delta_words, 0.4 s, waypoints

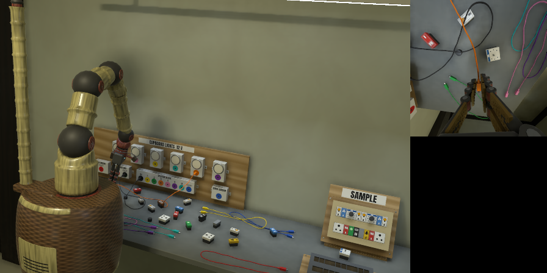R -438 838 1943, -24 97 2, -9 0 -100, 11. Base. Camera 968, 2 27 96, 100 -8 0

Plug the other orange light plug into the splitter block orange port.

R right 84 up 75 away 28 cw 29 close 11 B500500500
